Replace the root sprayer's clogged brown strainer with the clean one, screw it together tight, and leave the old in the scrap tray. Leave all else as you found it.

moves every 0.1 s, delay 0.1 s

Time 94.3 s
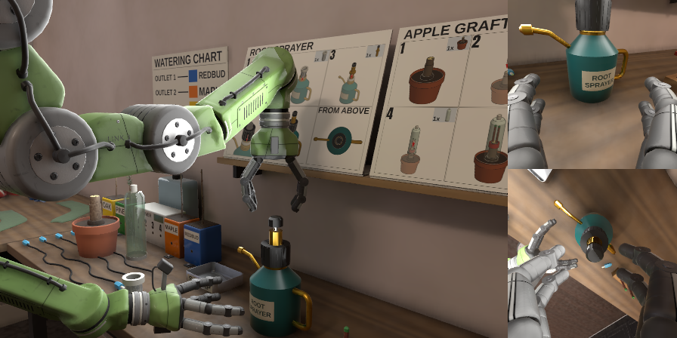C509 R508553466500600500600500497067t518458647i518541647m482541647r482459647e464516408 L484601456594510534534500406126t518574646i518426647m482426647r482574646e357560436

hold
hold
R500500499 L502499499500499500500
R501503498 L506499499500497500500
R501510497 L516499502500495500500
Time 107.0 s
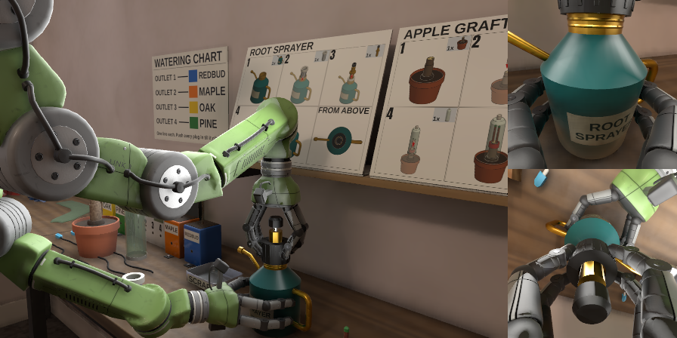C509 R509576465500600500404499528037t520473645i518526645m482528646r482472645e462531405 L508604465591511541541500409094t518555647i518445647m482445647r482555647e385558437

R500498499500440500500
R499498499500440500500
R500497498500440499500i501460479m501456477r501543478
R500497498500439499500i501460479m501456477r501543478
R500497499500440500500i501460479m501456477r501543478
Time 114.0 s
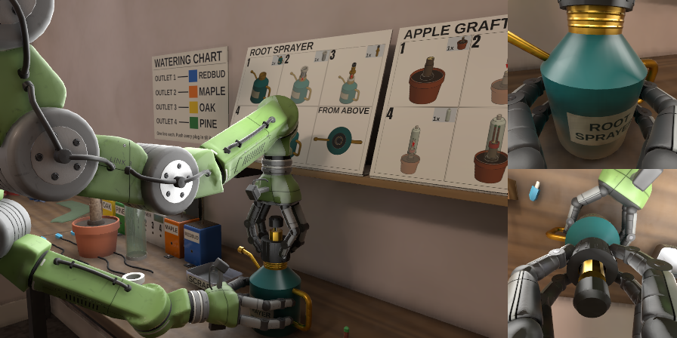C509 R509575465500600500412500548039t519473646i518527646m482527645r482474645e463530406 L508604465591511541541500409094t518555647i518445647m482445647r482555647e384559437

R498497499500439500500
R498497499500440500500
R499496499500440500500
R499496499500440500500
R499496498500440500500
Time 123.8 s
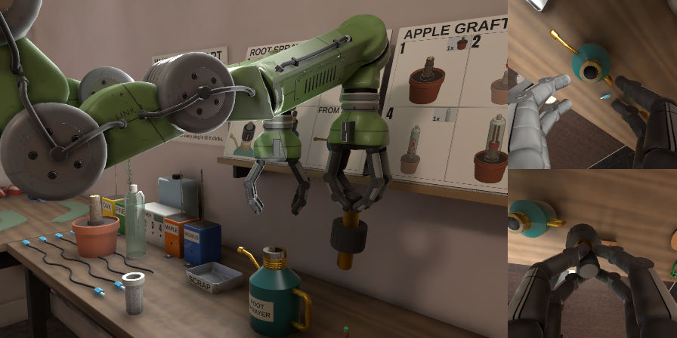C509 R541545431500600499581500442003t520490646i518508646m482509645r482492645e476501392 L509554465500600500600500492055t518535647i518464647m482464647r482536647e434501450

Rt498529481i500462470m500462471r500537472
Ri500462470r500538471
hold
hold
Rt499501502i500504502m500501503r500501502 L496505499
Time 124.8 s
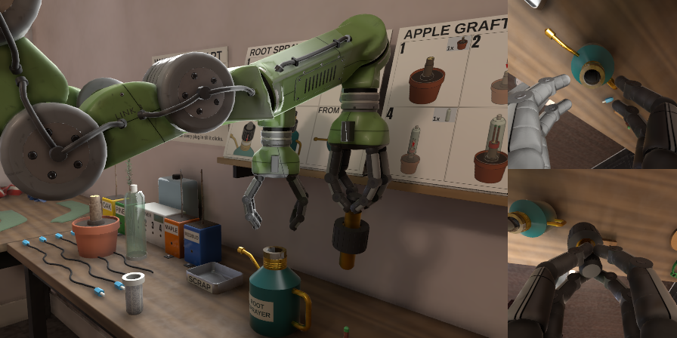C509 R541545431500600499581500442000t520494647i518508646m482506647r482493647e476501392 L508564465499600500600501491055t518535647i518464647m482464647r482536647e433506450

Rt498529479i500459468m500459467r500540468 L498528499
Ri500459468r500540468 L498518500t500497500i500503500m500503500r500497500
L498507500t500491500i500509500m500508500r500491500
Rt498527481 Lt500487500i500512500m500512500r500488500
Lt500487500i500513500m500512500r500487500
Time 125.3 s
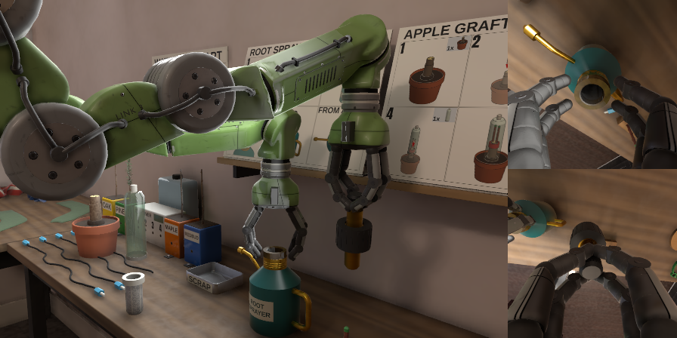C509 R541545431500600499581500442000t520497645i518506645m482504645r482495645e476501392 L509577465499600500600501491050t518533647i518466647m482466647r482534647e432512450

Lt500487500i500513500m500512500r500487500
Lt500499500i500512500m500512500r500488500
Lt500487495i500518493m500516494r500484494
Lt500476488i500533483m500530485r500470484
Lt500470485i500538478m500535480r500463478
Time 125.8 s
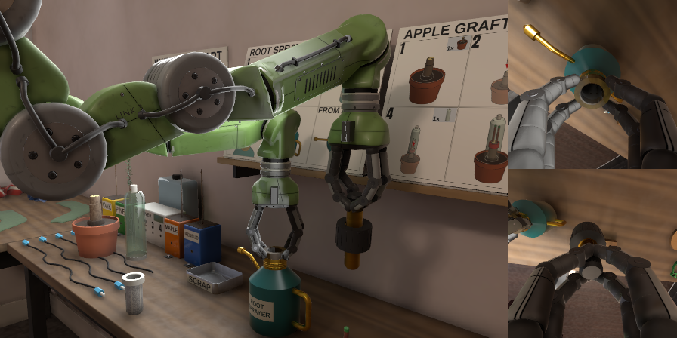C509 R541545431500600499581500442000t520497645i518506645m482504645r482495645e476501392 L509577465500600500600500491030t518523648i518477648m482479648r482522648e432512450

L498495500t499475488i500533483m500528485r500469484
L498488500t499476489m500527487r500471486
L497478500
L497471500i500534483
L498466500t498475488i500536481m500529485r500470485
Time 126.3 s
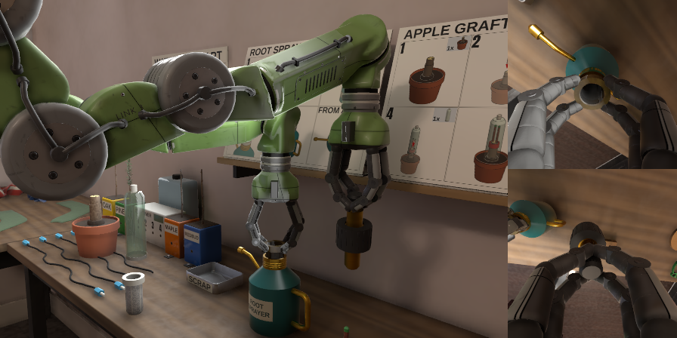C509 R541545431500600499581500442000t520497645i518506645m482504645r482495645e476501392 L508572465500600500600500491027t520521646i518477646m482481645r482519645e432511450

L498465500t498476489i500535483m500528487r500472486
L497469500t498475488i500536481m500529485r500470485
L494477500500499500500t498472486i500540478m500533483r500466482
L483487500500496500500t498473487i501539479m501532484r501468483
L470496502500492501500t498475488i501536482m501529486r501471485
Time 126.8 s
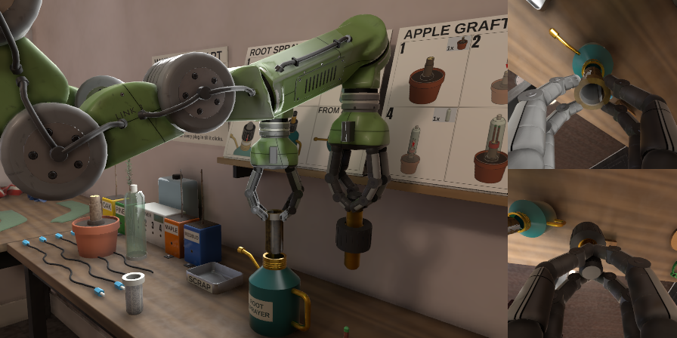C509 R541545431500600499581500442000t520497645i518506645m482504645r482495645e476501392 L508557465500600500600500492027t520521646i518478646m482481645r482519645e432504450

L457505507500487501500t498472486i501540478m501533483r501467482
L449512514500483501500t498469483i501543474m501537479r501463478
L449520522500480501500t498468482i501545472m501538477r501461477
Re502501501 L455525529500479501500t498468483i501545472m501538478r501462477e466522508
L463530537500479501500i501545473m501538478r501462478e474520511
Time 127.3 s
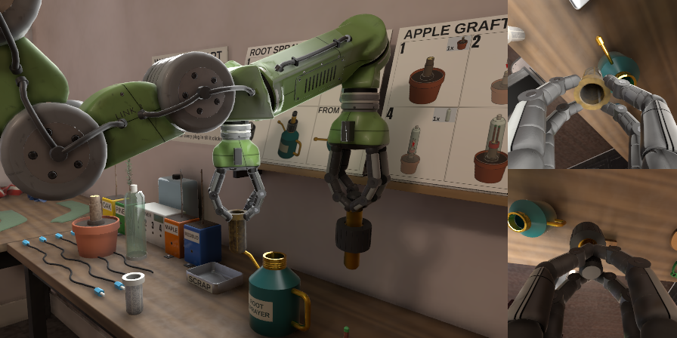C509 R541545431500600499581500442000t520497645i518506645m482504645r482495645e477501392 L487560470501600500599499516027t520520646i518477646m482481645r482518645e414516450

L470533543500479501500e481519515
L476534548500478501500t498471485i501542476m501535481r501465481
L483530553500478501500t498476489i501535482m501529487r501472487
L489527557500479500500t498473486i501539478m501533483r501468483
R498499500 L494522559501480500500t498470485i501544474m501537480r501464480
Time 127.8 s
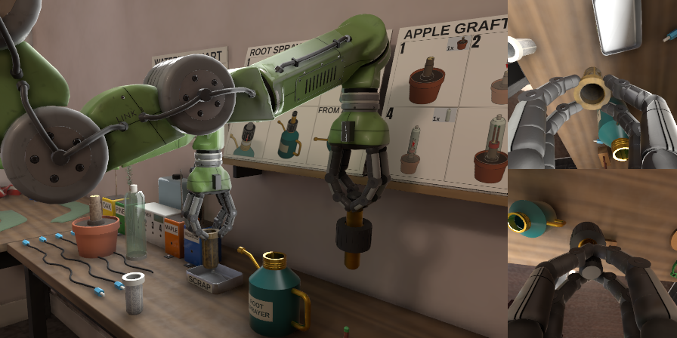C509 R541545431500600499581500442000t520497645i518506645m482504645r482495645e477501393 L473577493500600500585500553027t520520646i518477646m482481645r482518645e405526458

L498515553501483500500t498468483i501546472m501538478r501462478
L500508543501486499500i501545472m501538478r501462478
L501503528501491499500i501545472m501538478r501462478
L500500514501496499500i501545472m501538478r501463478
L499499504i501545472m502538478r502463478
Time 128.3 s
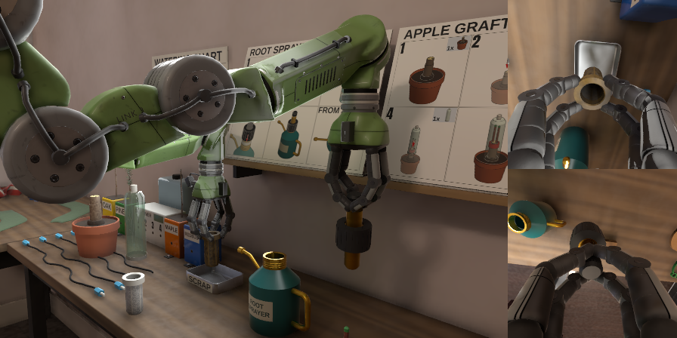C509 R541545432500600499581500442000t520497645i518506645m482504645r482495645e477502392 L472585518499600499566501575027t520520646i518477646m482481645r482518645e410524472

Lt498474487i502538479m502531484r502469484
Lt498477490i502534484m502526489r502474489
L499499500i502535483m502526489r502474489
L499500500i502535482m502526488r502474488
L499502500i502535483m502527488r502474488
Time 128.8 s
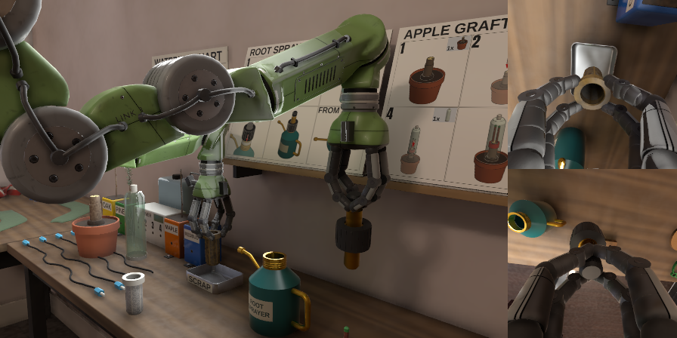C509 R541545431500600499581500442000t520497645i518506645m482504645r482495645e477501392 L472585519500600500566500575027t520520646i518477646m482481645r482519645e410524473

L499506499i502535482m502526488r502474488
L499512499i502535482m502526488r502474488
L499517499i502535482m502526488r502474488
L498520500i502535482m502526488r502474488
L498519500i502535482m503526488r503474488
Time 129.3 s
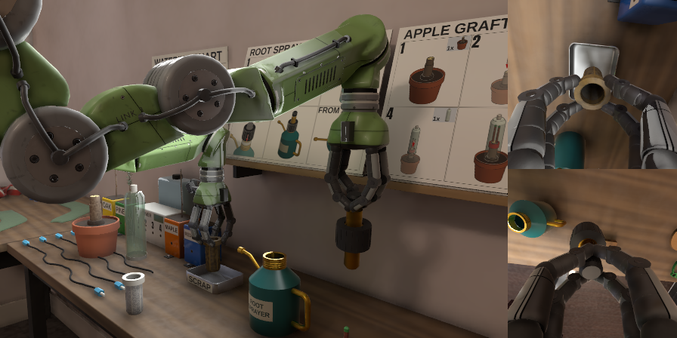C509 R541545431500600499581500442000t520497645i518506645m482504645r482495645e477501392 L472590519500600500566500575027t520521646i518477646m482481645r482519645e410526473

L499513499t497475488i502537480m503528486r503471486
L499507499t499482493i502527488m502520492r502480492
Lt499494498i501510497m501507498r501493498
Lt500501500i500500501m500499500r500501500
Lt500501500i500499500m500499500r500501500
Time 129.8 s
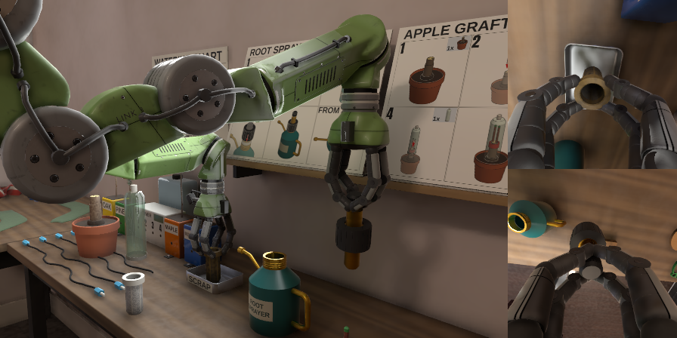C509 R541545431500600499581500442000t520497645i518506645m482504645r482495645e477501392 L472596520500600500566500575028t520521646i518477646m482481645r482519645e410527473

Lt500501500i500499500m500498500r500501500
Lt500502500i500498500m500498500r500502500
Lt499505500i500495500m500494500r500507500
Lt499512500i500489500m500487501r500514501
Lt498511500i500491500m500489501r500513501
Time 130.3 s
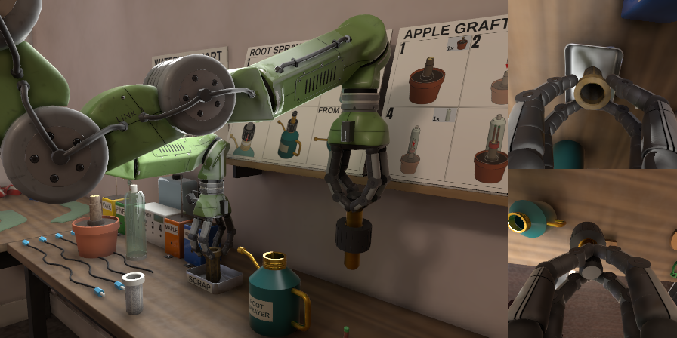C509 R541545431500600499581500442000t520497645i518506645m482504645r482495645e477501393 L472596520500600500566500575036t520525646i518473647m482477646r482523646e410528473

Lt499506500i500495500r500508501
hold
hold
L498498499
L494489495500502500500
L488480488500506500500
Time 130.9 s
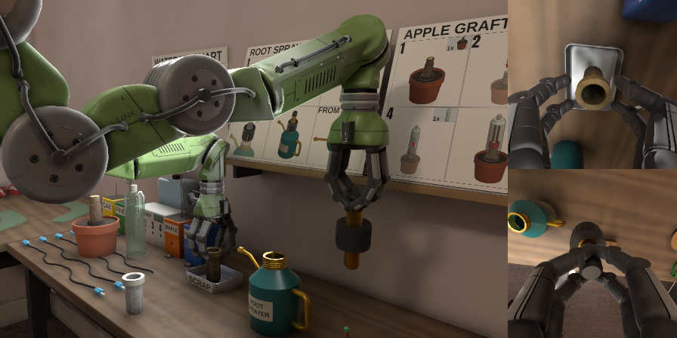C509 R541545431500600499581500442000t520497645i518506645m482504645r482495645e477501392 L472596519500600500566500575053t519534647i518465647m482466647r482534647e410528473

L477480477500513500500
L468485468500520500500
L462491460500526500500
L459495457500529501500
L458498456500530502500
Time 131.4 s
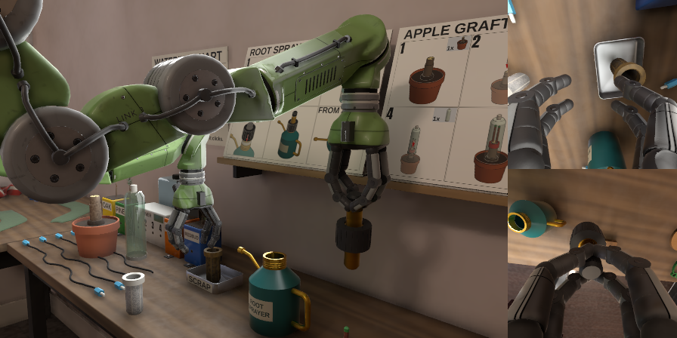C509 R541545431500600499581500442000t520497645i518506645m482504645r482495645e477501392 L460588507501600501584498555053t519534647i518466647m482466647r482534647e396533461

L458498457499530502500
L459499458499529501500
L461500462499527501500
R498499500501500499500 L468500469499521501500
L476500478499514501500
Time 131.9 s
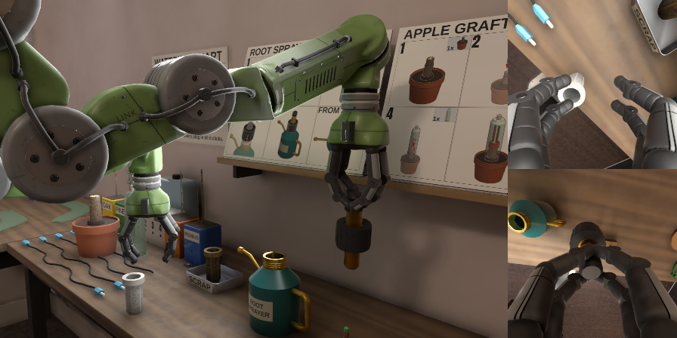C509 R541545431500600499581500442000t520497645i518506645m482504645r482495645e477501393 L439587485501600501600499505053t519534647i518465647m482466647r482534647e373536443

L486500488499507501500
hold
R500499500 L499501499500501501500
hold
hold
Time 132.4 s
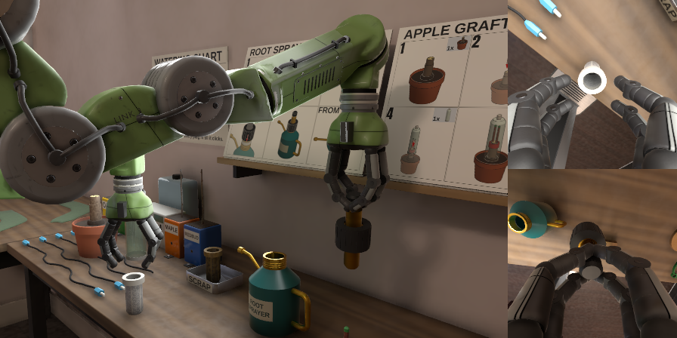C509 R541545431500600500581500442000t520497645i518506645m482504645r482495645e477502392 L433587479501600501600500492053t519534647i518465647m482466647r482534647e367536439

L498499499
hold
hold
hold
hold
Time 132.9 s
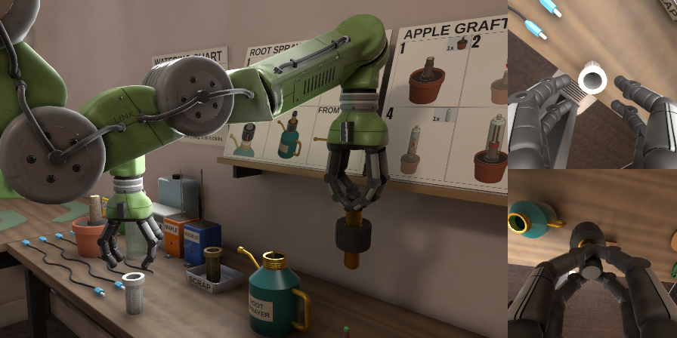C509 R541545431500600500581500442000t520497645i518506645m482504645r482495645e477502392 L433587479500600501600500492053t519534647i518465647m482466647r482534647e367536439

hold
hold
L499503500
L499507500499500500500
L499514500
L499519501
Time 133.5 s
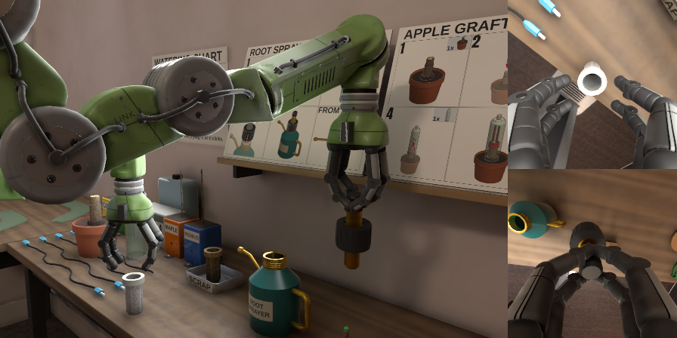C509 R541545431500600500581500442000t520497645i518506645m482504645r482495645e477502392 L433589479500600500600500492053t519534647i518465647m482466647r482534647e367536439

L499518501
L499514500
L499508499
Lt500497500i500503500m500503500r500497500
Lt500492500i500509500m500508500r500491500
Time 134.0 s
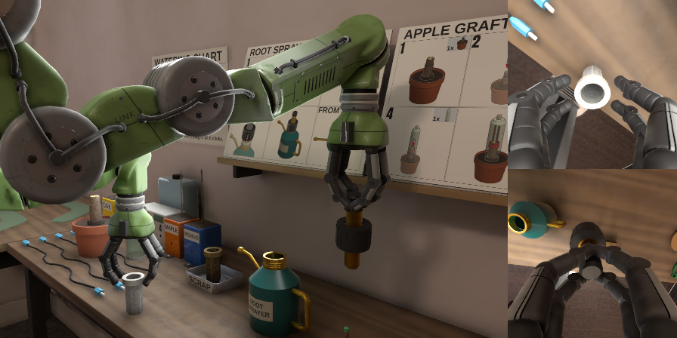C509 R541545431500600500581500442000t520497645i518506645m482504645r482495645e477502392 L433597479500600500600500492053t519534647i518465647m482466647r482534647e367540439

Lt500488500i500513500m500512500r500488500
L499500500t500488500i500513500m500512500r500487500
Lt500488500i500513500m500512500r500487500
Lt500495498i500508497m500507497r500492497
Lt500484493i500526488m500525489r500476489
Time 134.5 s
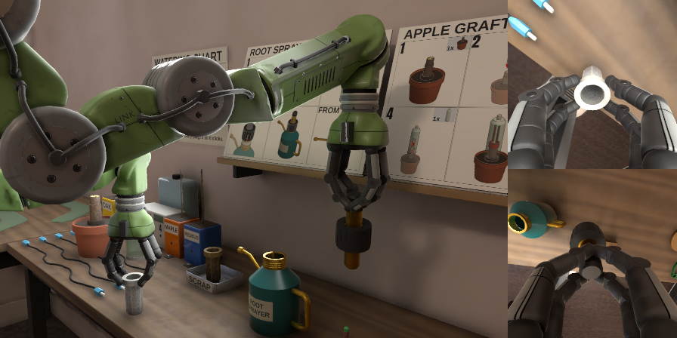C509 R541545431500600500581500442000t520497645i518506645m482504645r482495645e477502392 L433597479500600500600500492029t519522647i518477648m482477647r482522648e367540439

Lt500473485i500541476m500540477r500461477
L500497499t499469483i500543473m500543474r500457473
L504486499t499471484i500542474m500541476r500458474
L511473499t498472485i500541475
L523467497t498473486r500459475
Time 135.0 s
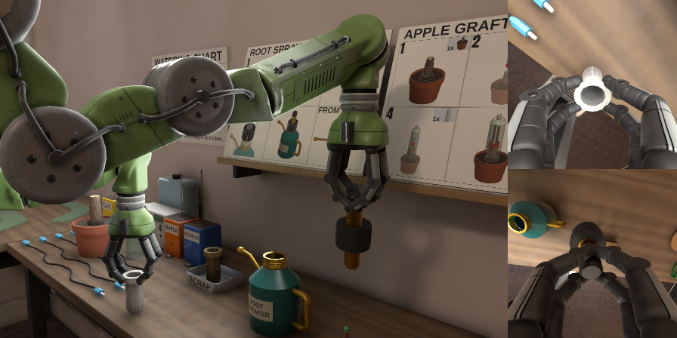C509 R541545431500600500581500442000t520497645i518506645m482504645r482495645e477502392 L434595479500600500600500492023t520519645i518480645m482480645r482520645e368539439

L535466495
L546464493
L553461491
L556461490
L556462489
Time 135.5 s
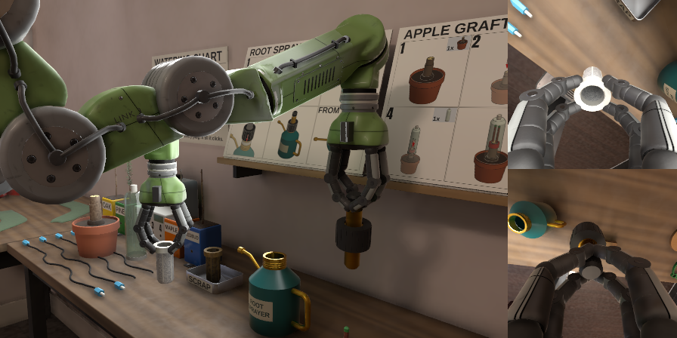C509 R541545431501600500581499442000t520497645i518506645m482504645r482495645e477502392 L454577476500600500600500492023t520519645i518480645m482480645r482520645e385530446

L556465487
R498498499 L557469486
R498498499500500501500 L557475487
L556480487
L553486488
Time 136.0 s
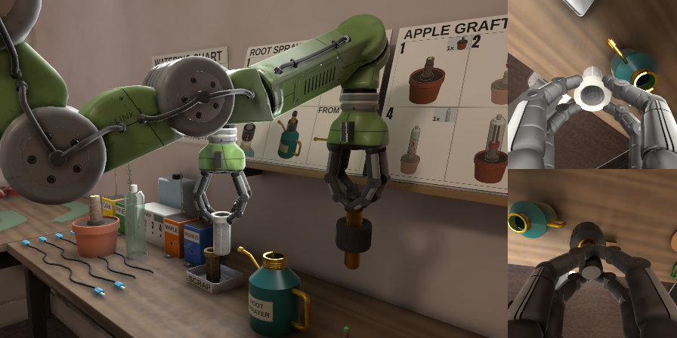C509 R541545431500600500581500442000t520497645i518506645m482504645r482495645e477502392 L485560470499600500600501492023t520519645i518480645m482480645r482520645e413515450

L548492489
L536497491
L523500494
L510501498
L502501500
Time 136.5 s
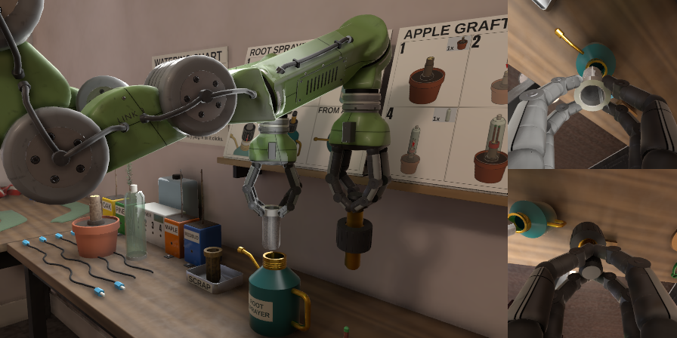C509 R541545431500600500581500442000t520497645i518506645m482504645r482495645e477502392 L508556465498600500600502492023t520519645i518480645m482480645r482520645e433504450

L498501501
hold
hold
hold
hold
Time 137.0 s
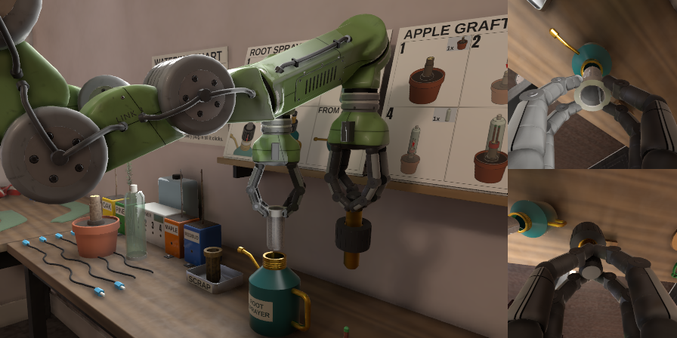C509 R541545431500600500581500442000t520497645i518506645m482504645r482495645e477502392 L509556465500600500600500492023t520519645i518480645m482480645r482520645e433504450

Li501541475m501540476r501459476
L497499500
hold
Li501541475m501540476r501459476
Li501541475m501540476r501459476
Li501541475m501540476r501459476
L497500500i501541475m501540476r501459476
L497501501i501541475m501540476r501459476
L496503501i502541475m502540476r502459476
